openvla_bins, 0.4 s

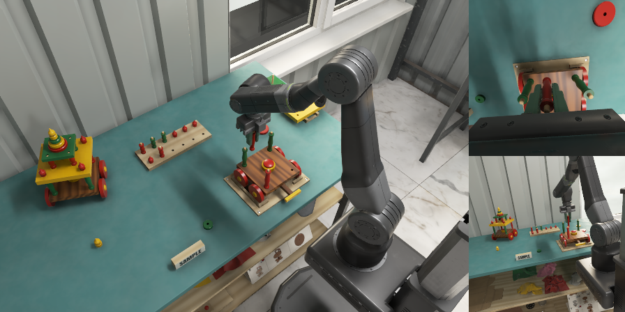R 63 -57 1319, -1 65 76, 79 -46 40, 18. Base. Camera 1131, 0 -65 -76

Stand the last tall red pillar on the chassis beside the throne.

196 139 96 128 128 128 23 128 128 128
